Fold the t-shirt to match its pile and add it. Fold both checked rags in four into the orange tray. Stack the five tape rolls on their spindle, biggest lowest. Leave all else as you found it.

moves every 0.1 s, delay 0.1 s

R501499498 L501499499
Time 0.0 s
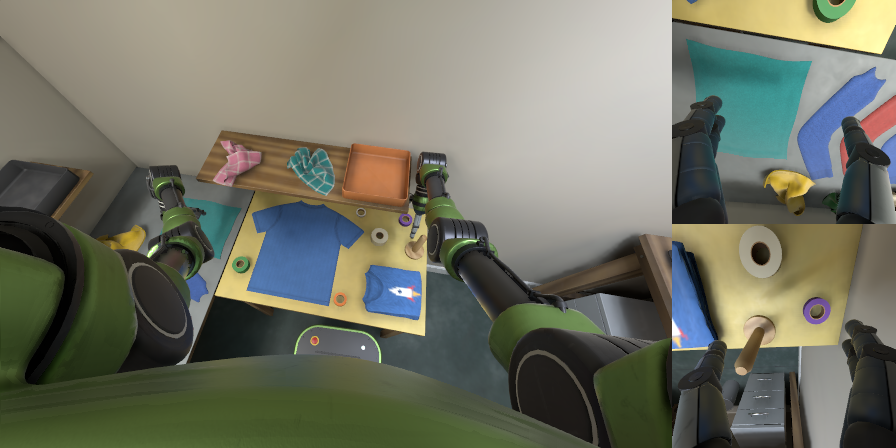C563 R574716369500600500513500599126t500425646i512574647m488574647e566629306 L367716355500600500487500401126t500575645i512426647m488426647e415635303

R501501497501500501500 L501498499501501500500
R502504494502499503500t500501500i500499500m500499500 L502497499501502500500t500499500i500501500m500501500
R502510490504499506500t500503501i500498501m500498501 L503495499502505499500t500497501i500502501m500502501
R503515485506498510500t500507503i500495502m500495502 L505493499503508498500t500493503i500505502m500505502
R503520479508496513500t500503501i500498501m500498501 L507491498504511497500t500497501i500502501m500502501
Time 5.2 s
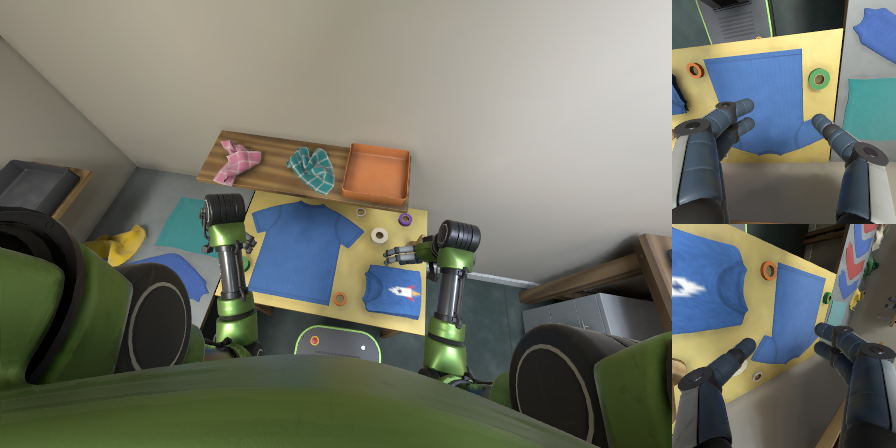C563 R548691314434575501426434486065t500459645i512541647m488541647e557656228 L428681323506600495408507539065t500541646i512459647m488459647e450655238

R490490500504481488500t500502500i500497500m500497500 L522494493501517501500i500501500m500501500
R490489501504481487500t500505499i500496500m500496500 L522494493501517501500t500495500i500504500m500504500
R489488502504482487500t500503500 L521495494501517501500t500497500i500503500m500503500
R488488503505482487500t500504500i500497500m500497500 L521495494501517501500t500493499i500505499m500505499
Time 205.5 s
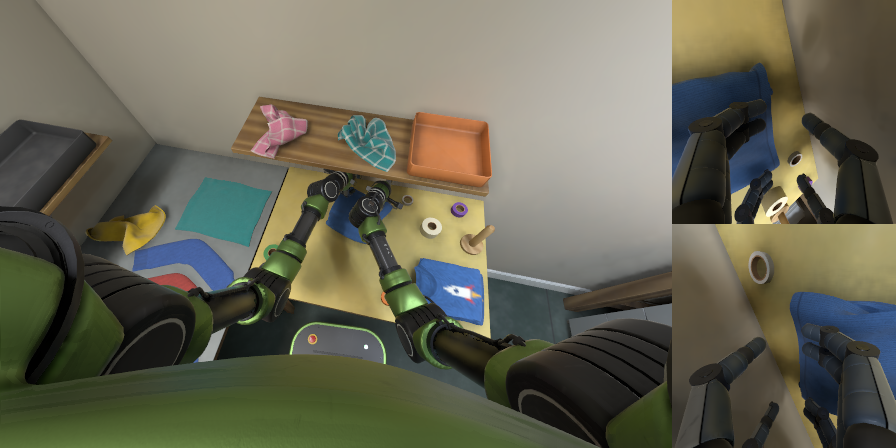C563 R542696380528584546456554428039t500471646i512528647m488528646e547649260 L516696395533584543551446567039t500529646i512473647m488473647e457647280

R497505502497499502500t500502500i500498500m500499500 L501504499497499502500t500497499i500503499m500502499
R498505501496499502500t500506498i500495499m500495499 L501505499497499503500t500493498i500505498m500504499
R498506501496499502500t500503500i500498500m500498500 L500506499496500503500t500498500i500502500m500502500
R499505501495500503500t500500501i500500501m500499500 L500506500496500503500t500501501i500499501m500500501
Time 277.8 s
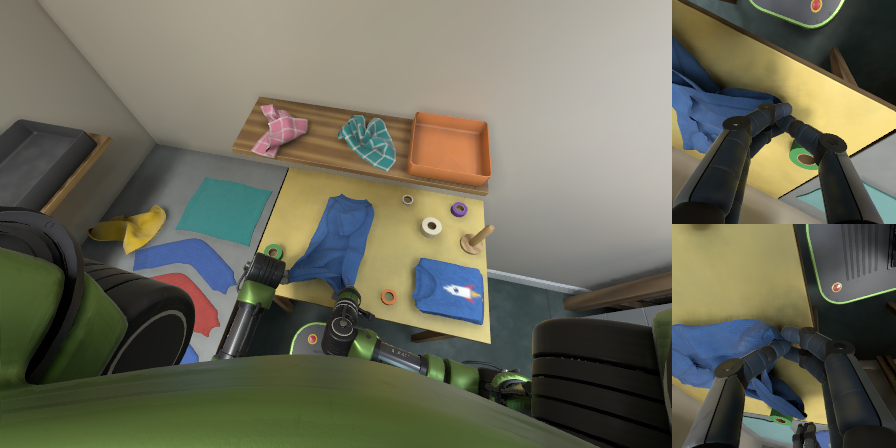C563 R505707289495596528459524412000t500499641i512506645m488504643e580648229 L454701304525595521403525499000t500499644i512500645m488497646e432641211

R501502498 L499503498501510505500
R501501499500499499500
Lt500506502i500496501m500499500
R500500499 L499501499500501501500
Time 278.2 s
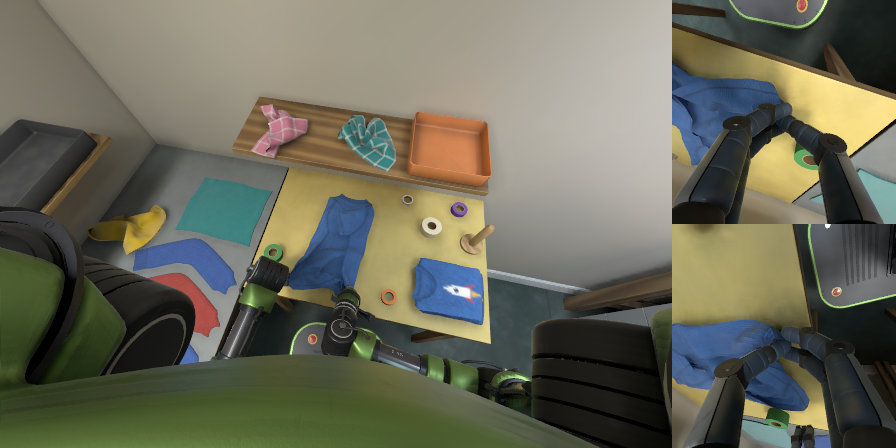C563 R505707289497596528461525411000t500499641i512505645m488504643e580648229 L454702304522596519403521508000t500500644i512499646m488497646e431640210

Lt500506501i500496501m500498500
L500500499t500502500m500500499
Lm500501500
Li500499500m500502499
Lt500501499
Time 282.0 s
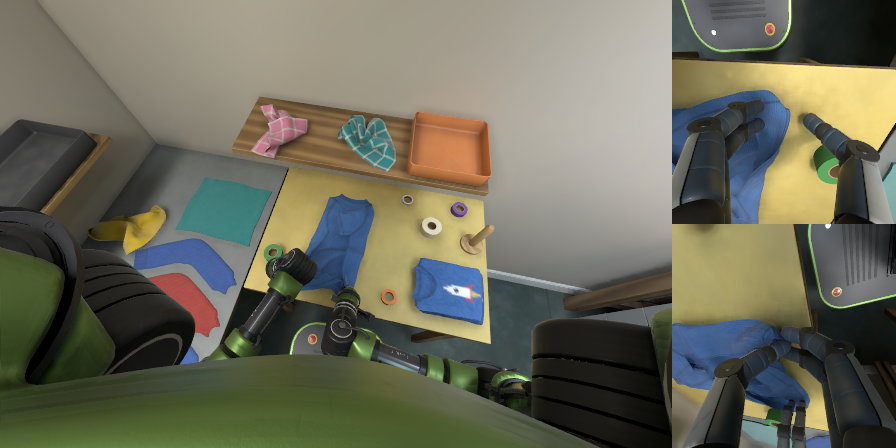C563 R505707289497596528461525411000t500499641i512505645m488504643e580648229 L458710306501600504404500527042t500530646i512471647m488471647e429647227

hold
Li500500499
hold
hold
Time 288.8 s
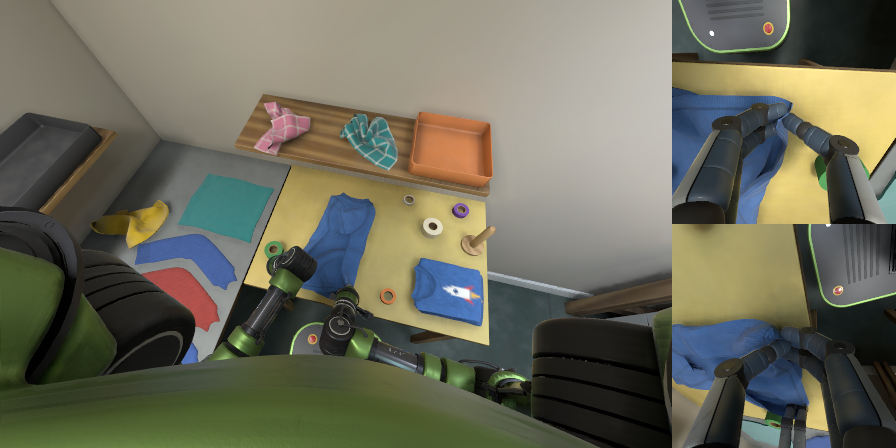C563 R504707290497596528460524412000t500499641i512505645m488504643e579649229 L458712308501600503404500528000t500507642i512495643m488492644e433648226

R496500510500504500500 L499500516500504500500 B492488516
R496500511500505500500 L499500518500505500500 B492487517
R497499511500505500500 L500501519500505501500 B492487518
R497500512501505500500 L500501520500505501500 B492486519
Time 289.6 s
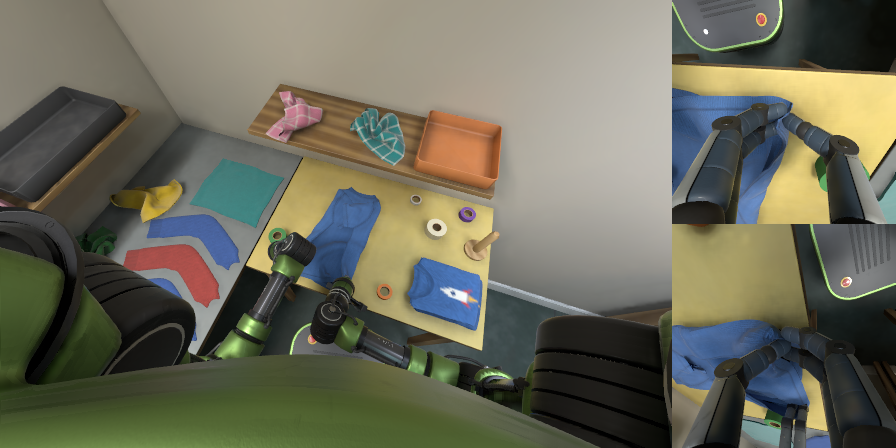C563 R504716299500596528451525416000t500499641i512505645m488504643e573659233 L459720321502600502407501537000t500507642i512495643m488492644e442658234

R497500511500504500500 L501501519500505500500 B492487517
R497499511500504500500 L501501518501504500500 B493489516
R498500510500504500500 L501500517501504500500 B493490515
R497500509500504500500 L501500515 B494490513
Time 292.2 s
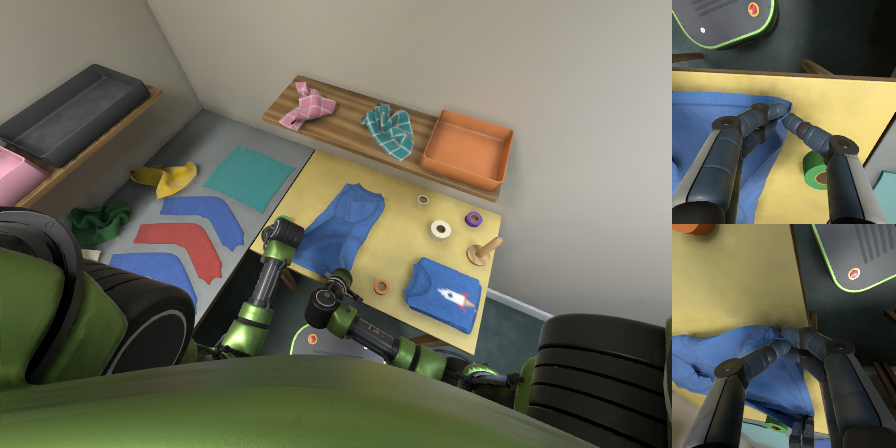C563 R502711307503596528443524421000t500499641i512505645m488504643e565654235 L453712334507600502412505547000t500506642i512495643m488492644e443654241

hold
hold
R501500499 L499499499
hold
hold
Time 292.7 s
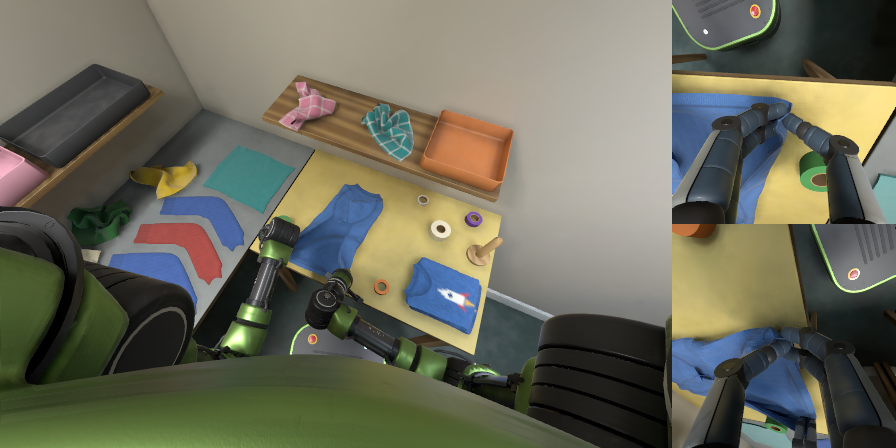C563 R502712306503596528443524421000t500499641i512505645m488504643e566654235 L451712333508600502412506547000t500506642i512495643m488492644e443654240

hold
R500500499 L501498499
R499500498m500490496 L501497499
R498499497t500507497i500492496m500494498 L503494498500499500500
R497499496t500495502i500501500m500503501 L504492497
R496499495t500485505i500509502m500511503 L507490497500498500500
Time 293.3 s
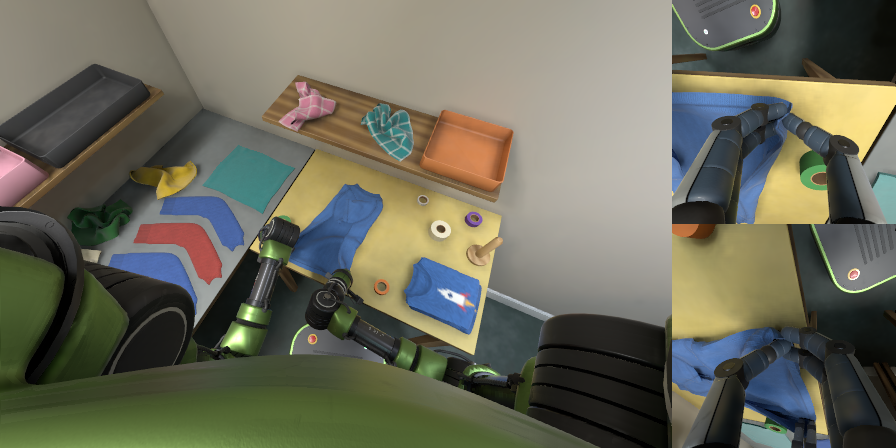C563 R502712306503596528443524421000t500499641i512506645m488504644e566654235 L452711333508600502412506546000t500506642i512495643m488492644e443653240

R496499494m500509503 L508489496
R497499494t500480504i500515502m500513502 L510489495500498501500
R498498493t500493501i500506501m500505501 L512489495501498501500
R500496492501500502500t500494500i500507500m500508500 L515489494502499502500
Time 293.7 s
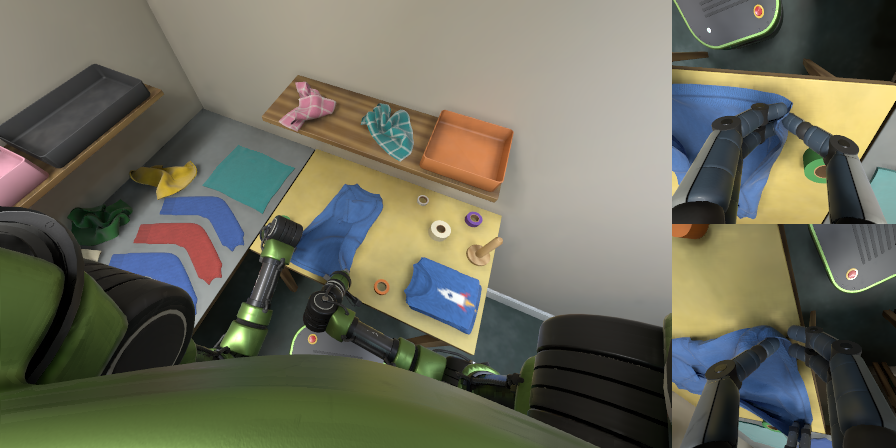C563 R501711304503596528443525421017t500481646i512517647m488515647e566654236 L454708332508600502411506545000t500506642i512495643m488492644e442653240

R503493491501500504500i500502500 L517490493502499503500
R507489490501500506500t500498500i500503500m500505500 L518491491503500503500
R510486490501500507500t500498500i500503500m500503500 L519492491503500504500
R514485490501500507500t500498500m500502500 L519494491503500504500
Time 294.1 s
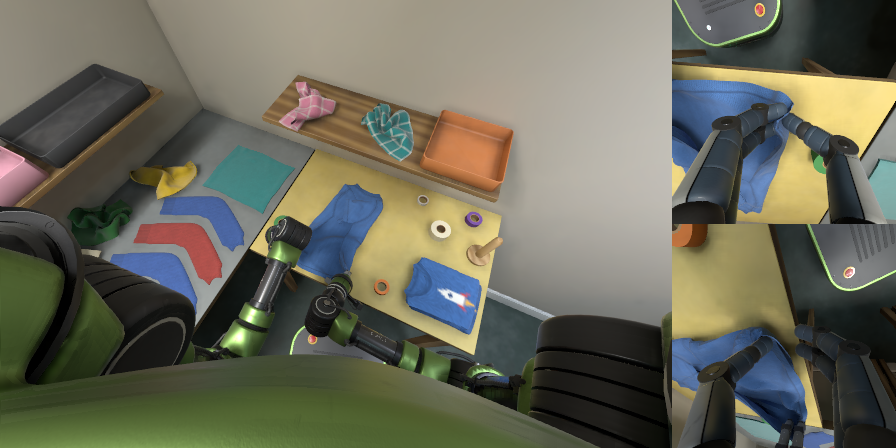C563 R502709302499596529442523422025t500478646i512520647m488521647e571653234 L460705330504600505410502544000t500506642i512495643m488492644e440653240

R515486490502500506500t500498500m500502500 L519495491503500504500
R517487491502500506500 L519497492503500504500
R518489491501500505500t500498500i500501500m500502500 L518499491504500504500
R519490492501500505500i500501500m500501500 L517501492504500505500
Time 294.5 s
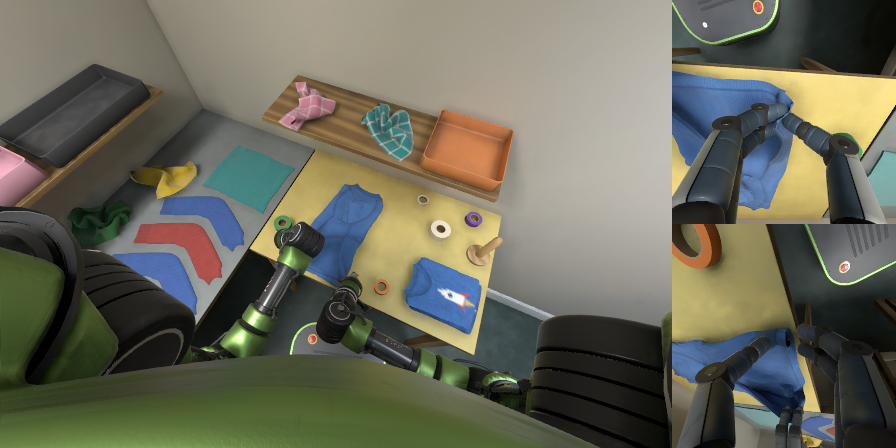C563 R506705299492595530441520422029t500476646i512522647m488523647e579651230 L466703328499600508410496544000t500506642i512495643m488492644e438653241

R520491492501500504500i500502500m500501500 L516502492504500505500
R521492492501499504500t500499500m500501500 L516502492504500505500
R521493492501499504500t500499500 L516503492504500504500
R521494492501499504500m500501500 L516504492504500505500
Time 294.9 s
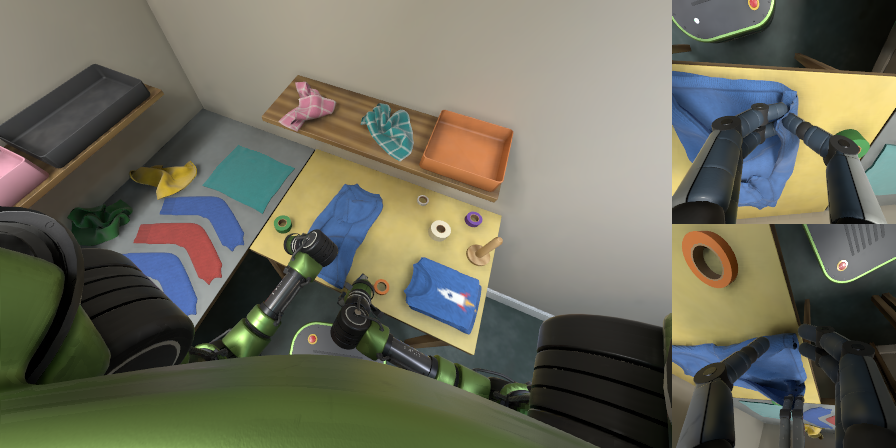C563 R513702297487594531440518422032t500475646i512524647m488524647e586648225 L471704325494599513411489543000t500506642i512495643m488492644e437653243

R521495492501499505500 L516505492505501506500
R521496492501498504500 L517507491505501506500
R521497493502498504500 L517509491505501507500
R519498494502498503500 L515510492505500506500
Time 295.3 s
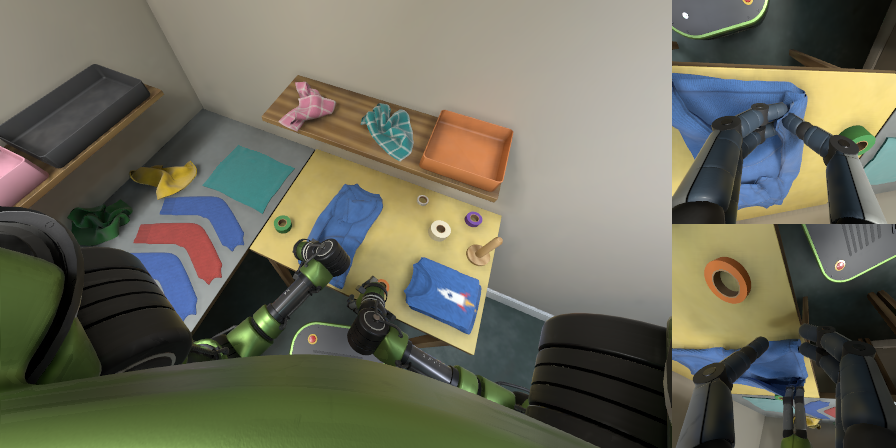C563 R519700294482593532441515421033t500474646i512524647m488525647e594644218 L476706323487597518412481543000t500506642i512495643m488492644e437654246

R516499496502498503500 L513510493504500506500
R511499497 L510509495503500505500
R507499498501499502500 L507507496502500503500
R504499499
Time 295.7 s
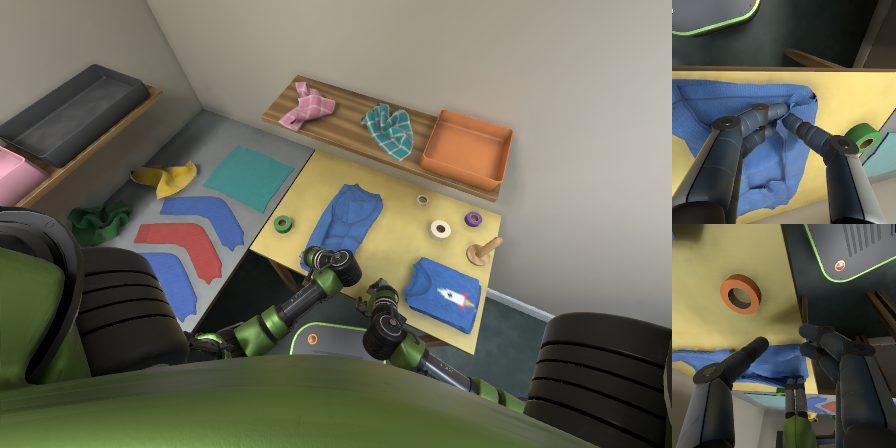C563 R524700293478592533442515420033t500474646i512524647m488525647e597640213 L480709321480595523414472542000t500506642i512495643m488492644e438654248

hold
hold
L500500500500500500500
hold
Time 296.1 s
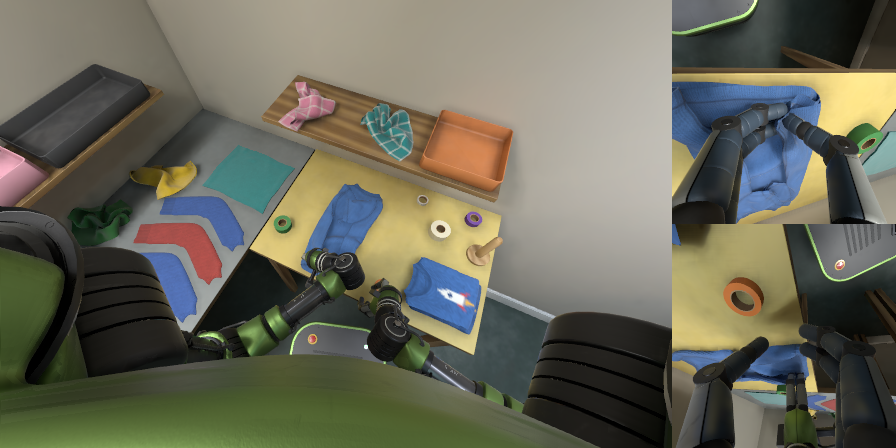C563 R525700293477592533442515420033t500474646i512524647m488525647e597640212 L481710321480595523414472542000t500506642i512495643m488492644e438654249

hold
L501501498
L503502495501500500500
L505502494501501499500
L506502493
hold
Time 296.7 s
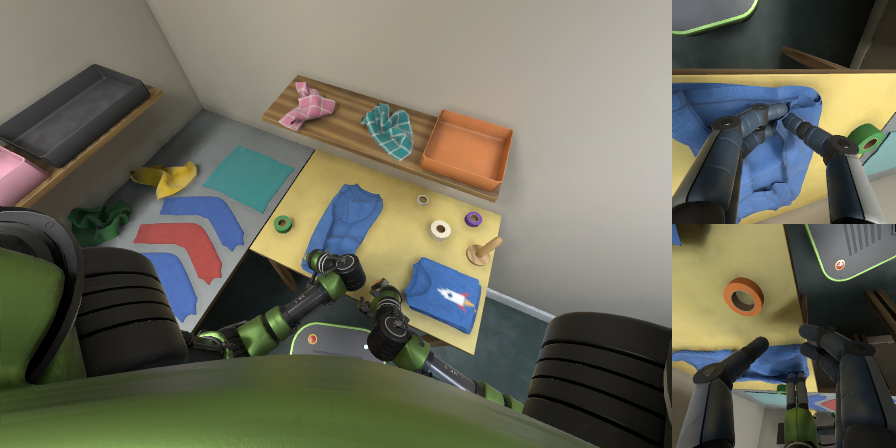C563 R525700293477592533442515420033t500474646i512524647m488525647e598640212 L482710320480595524414472542000t500506642i512495643m488492644e438654249

Lt500488494i500508497m500512496
Lt500492496i500505498m500508497
L500499499t500493498i500504499m500507498
L500498499501500500500t500497499i500501500m500504499
L500497499t500505502i500494502m500497501
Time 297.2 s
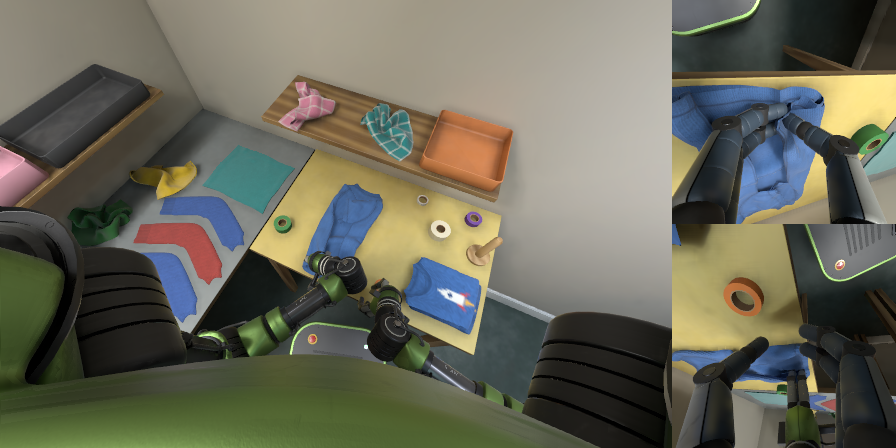C563 R525700293477592533442515420033t500474646i512524647m488525647e597640212 L483710319481595524414472542000t500507643i512494644m488491645e438654249

Lt500513502i500487502m500490501
L500497500t500510503i500490502m500493501
L500497500t500514502i500486502m500487501
L500497500t500505501i500494501m500495501
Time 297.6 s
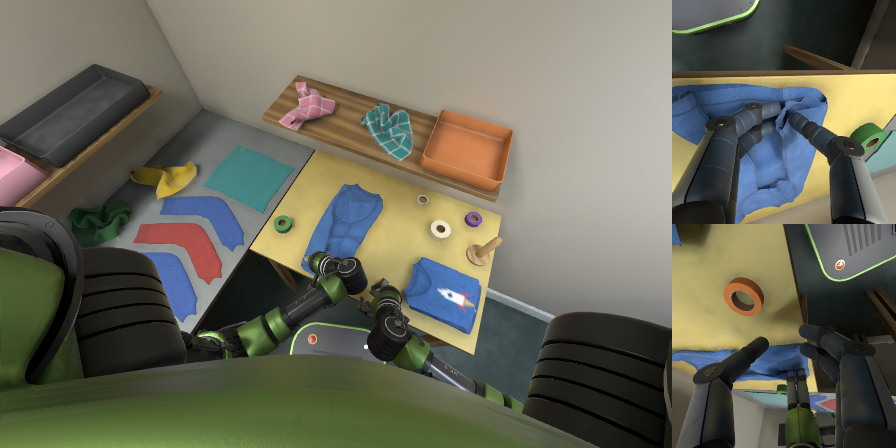C563 R525700293477592533442515420033t500474646i512524647m488525647e598640212 L483710319481595525414472542017t500518645i512483646m488483646e438654249

L501497499t500510500i500490500m500490500
L501497499t500503500i500497500m500497500
L501496499t500509500i500491500m500490500
L500495499t500503500i500496500m500496500
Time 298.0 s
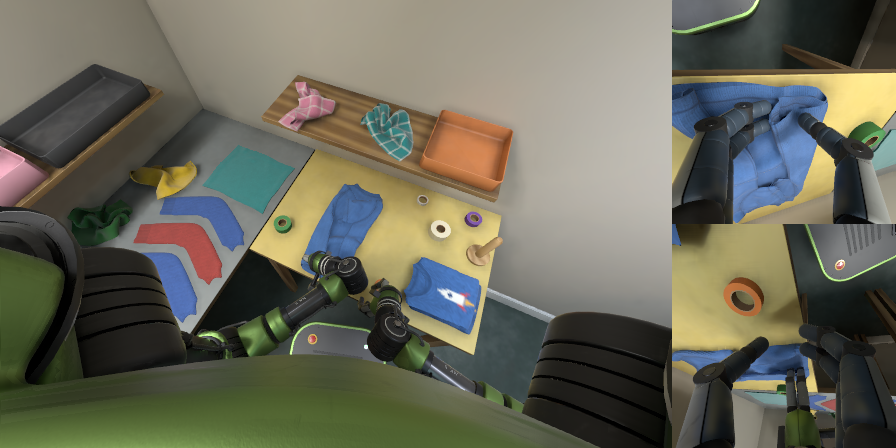C563 R525700293477592533442515420033t500474646i512524647m488525647e597640212 L483709319481595525414472542032t500525646i512476647m488476647e438654249

L500493499500499497500t500506500i500493500m500493500
L499491500501498494500
L498487500502497491500
L497484500502497490500
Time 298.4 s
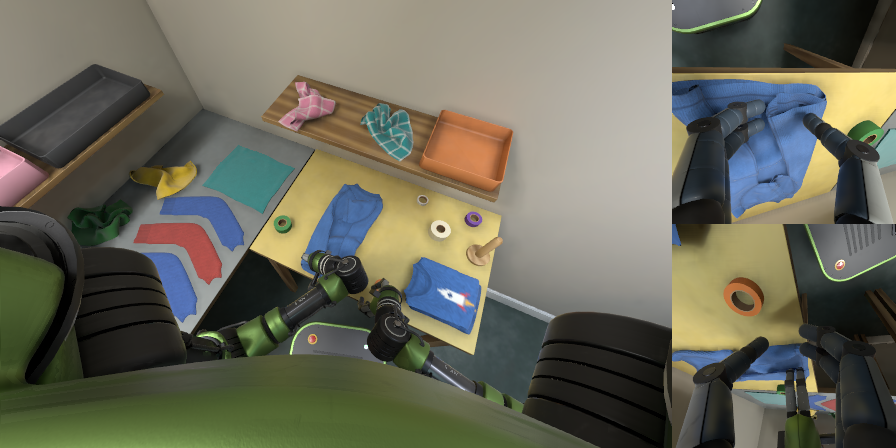C563 R525700293477592533442515420033t500474646i512524647m488525647e597640212 L483706319484595525412475541044t500531646i512470647m488470647e437654248

L496483500502497490500
L497483500502498492500
L497486500502498494500
L498490500501499496500
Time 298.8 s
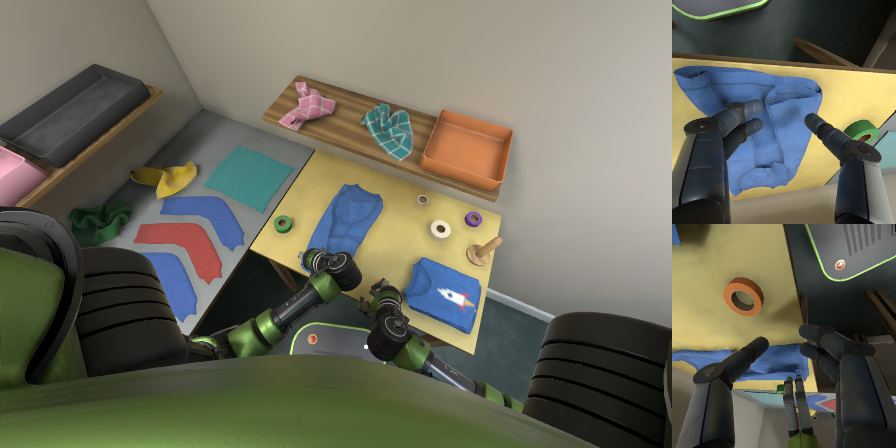C563 R525700293477592533442515420033t500474646i512524647m488525647e598640212 L483701319493596527409483538046t500532646i512469647m488469647e434653245

hold
L499497500
hold
hold
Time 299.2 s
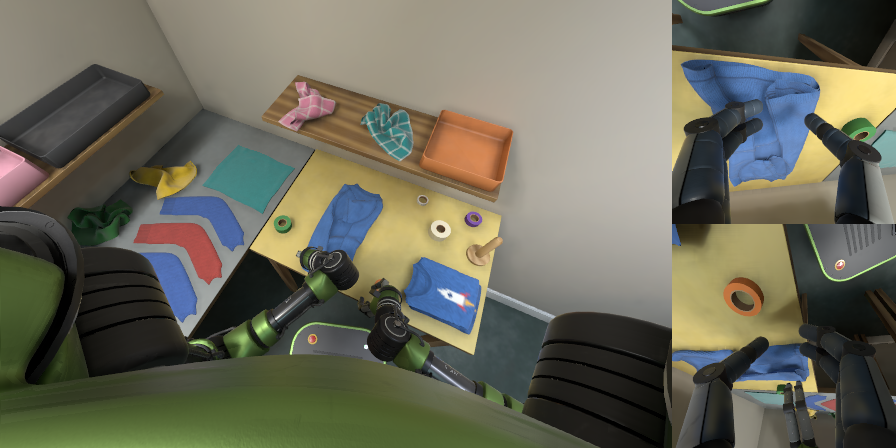C563 R525700293477592533442515420033t500474646i512524647m488525647e598640212 L482699319496596528408485537046t500532646i512469647m488469647e433653244

hold
L501500502502498497500
L502501504504495494500
L504501509507490489500
R499500500 L506501513510485485500i500501500m500501500
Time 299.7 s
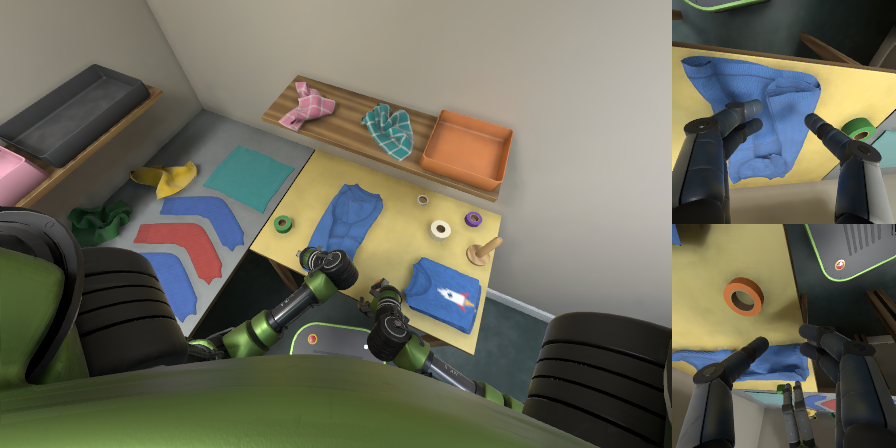C563 R525700293477592533442515420033t500474646i512524647m488525647e598640212 L483700321499595531406489532046t500532646i512469647m488469647e433653244

L507499517513480480500
R498500500 L506498520515476477500t500499500
L504496522516473475500
R498499501 L503495522516472474500i500501500m500501500
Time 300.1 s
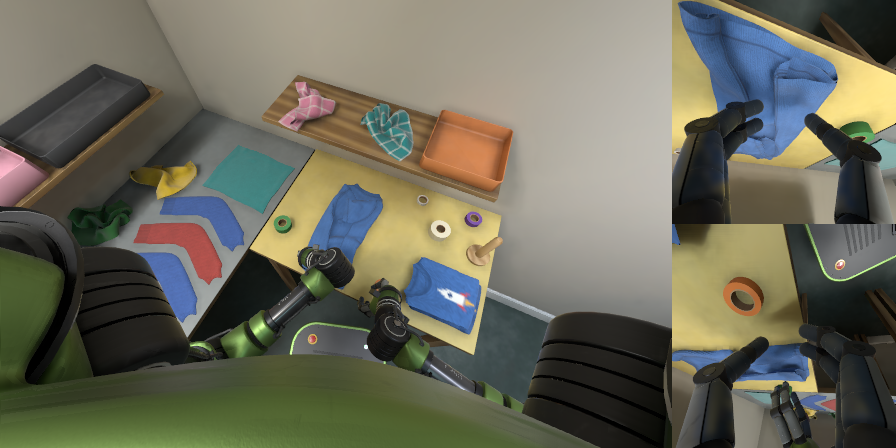C563 R525700293477592533442515420033t500474646i512524647m488525647e597640212 L485699326510589544401505512045t500532646i512470647m488470647e432653242

R498499501 L500493522516471474500
R498499501 L498492521515470474500t500499500
R497500501 L494491520515469475500
R497500501499499499500 L492491519514469475500t500499500i500501500m500501500
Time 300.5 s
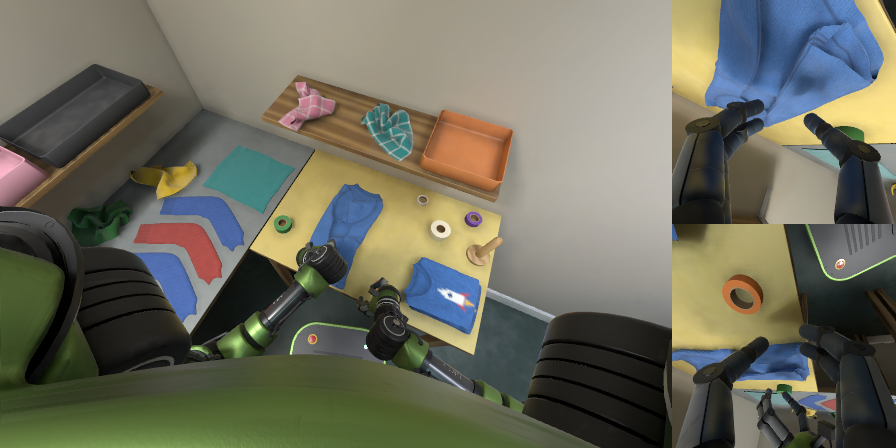C563 R524700294477592533442515420033t500474646i512524647m488525647e597640213 L486697334516576563407534484043t500531646i512470647m488470647e432653240

R496500502 L489491517513469476500
R496499502498499498500 L487492516512468475500t500499500
R495499503498499498500 L485492514511467476500
R494499503497499498500 L483492512511467476500t500499500i500501500m500501500
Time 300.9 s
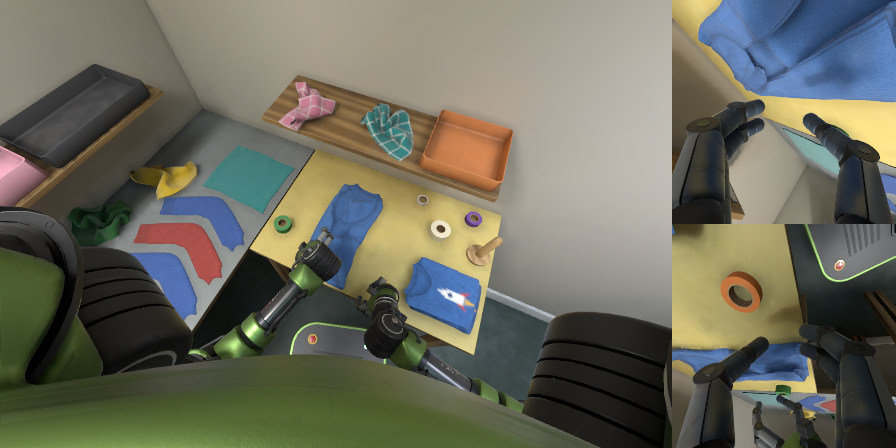C563 R523700294478592532443514419033t500474646i512524647m488525647e595641213 L482694340510561578430560461042t500530646i512471647m488471647e432652238

R494500504497500498500 L481493510510467476500
R494500504497500498500 L480494508510467476500t500499500
R493500504498500497500 L479496506509466476500
R493499504498499497500 L479497503508466477500t500499500i500501500m500501500
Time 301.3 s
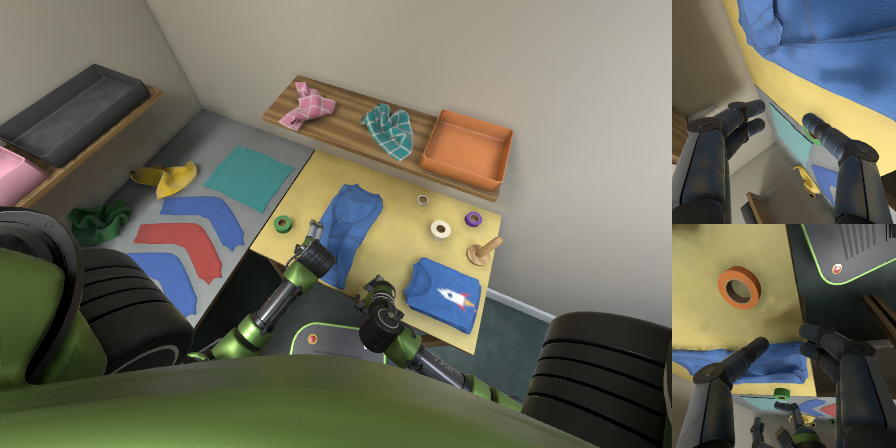C563 R521700296481594528444513418033t500474646i512524647m488525647e591644215 L475691344492550586471581449040t500529646i512472647m488472647e432652237

R493499504497499497500 L478499501507466477500
R493499505497498497500 L479500499506466477500
R493500505496498497500 L479502497505466477500
R493500506496498497500 L480504495505465476500i500501500m500501500
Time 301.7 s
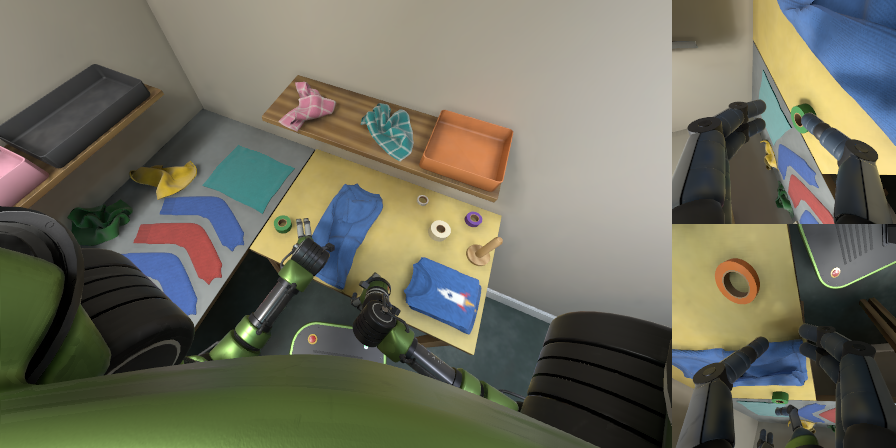C563 R519700297484595525446512417033t500474646i512524647m488525647e588646217 L468691344472549583512587453039t500528646i512472647m488472647e433652235

R493500506496498497500 L481505493504465476500
R493500507496498496500 L483507491504465476500t500499500
R493500507496498496500 L486507489503466477500
R492501507495498496500 L488509488502466477500
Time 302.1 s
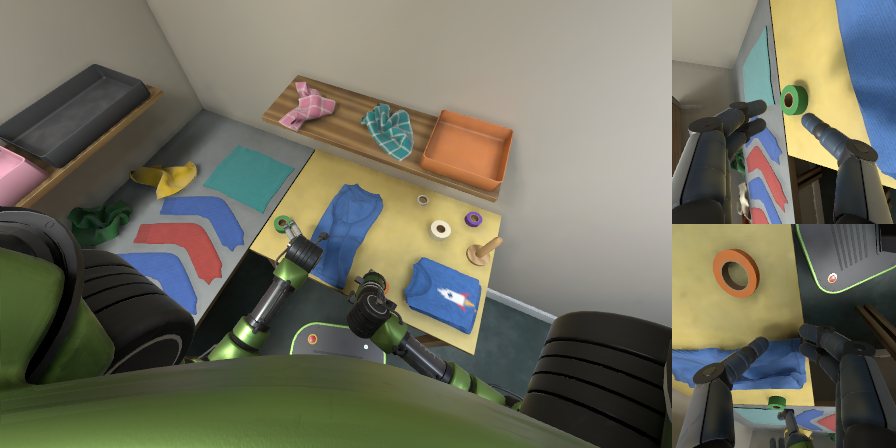C563 R517700299486597521448511415033t500474646i512524647m488525647e583648220 L462693342457554572546582466038t500528646i512473647m488473647e433651233

R492501507495498497500 L490509487501466476500
R492501508496498497500 L492510486500465476500t500499500i500501500m500501500
R492500508496498497500 L496510485499465476500
R491500508496498496500 L499511484499466476500
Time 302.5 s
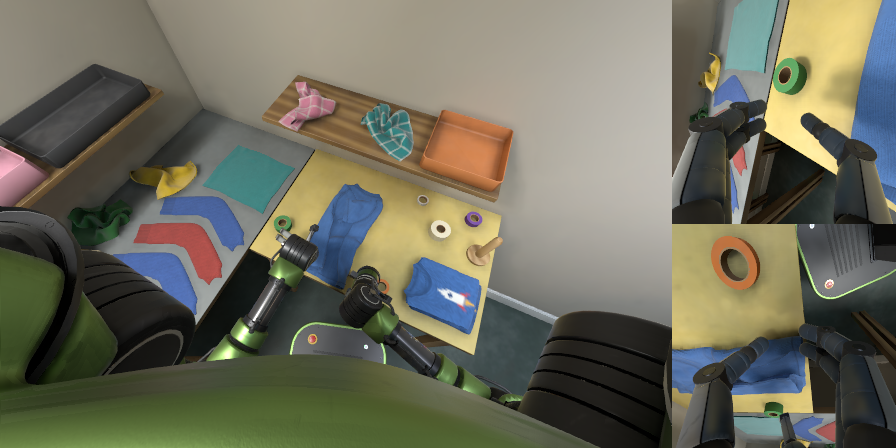C563 R515700301490598516450508414033t500474646i512524647m488525647e577650223 L459696337448566554575566491037t500527646i512473647m488473647e434651232

R491501507495498496500 L503511484499466475500
R490501507496498497500 L505510484498466475500
R490501507496498497500 L508509485497467475500
R490501507496499497500 L511508486496467475500t500499500i500501500m500501500
